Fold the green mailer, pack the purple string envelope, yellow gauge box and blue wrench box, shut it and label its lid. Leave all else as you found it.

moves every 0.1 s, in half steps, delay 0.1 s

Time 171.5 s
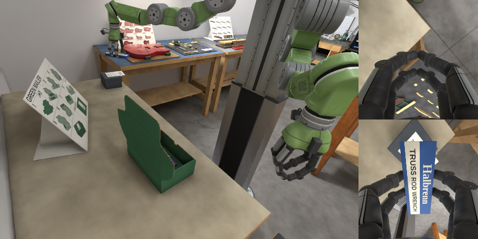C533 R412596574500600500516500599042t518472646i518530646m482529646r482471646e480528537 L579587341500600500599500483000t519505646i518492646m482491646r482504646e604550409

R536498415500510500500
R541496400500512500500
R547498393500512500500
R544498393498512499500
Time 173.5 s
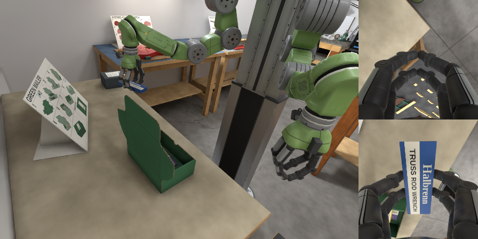C533 R458600469500600501554499584042t518472646i518530646m482529646r482471646e529559493 L579588341500600500599500483000t519505646i518492646m482491646r482504646e604550409

R566522411497510500500
R566522411497512500500
R566520411498512499500
R566520411498512499500
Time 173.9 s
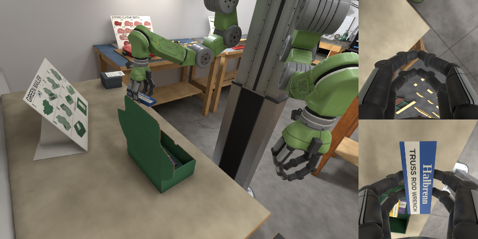C533 R472605450499600501561500579042t518472646i518530646m482529646r482471646e534564491 L579588341500600500599500483000t519505646i518492646m482491646r482504646e604550409

R567522413498512499500
R568522411498512499500
R566522411497512500500
R564520410497512500500
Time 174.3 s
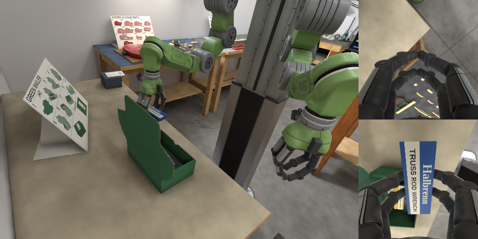C533 R485610431500600501568499573042t518472646i518530646m482529646r482471646e535568485 L579588341500600500599500483000t519505646i518492646m482491646r482504646e604550409

R563520409498512499500
R558522408498510499500
R542524402497510500500
R521522402497512500500
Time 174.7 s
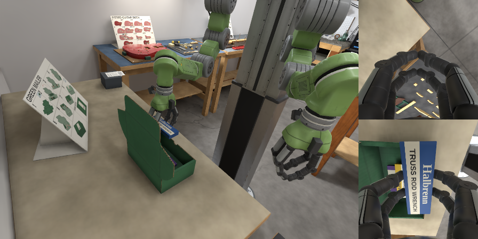C533 R497615411500600502574499568042t518472646i518530646m482529646r482471646e533570474 L579588341500600500599500483000t519505646i518492646m482491646r482504646e604550409

R493516425496510499500
R471508454496506499500
R474502481497504500500
R488498495
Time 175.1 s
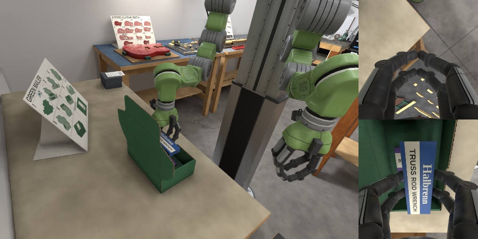C533 R495618397500600501578499563042t518472646i518530646m482529646r482471646e529568465 L579588340500600500599500483000t519505646i518492646m482491646r482504646e604550409

hold
hold
hold
hold
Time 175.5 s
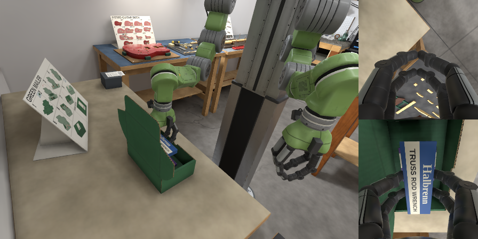C533 R495618397500600500578500563042t518472646i518530646m482529646r482471646e529568465 L579587341500600500599500483000t519505646i518492646m482491646r482504646e604550409

R497500503
hold
hold
R500498503
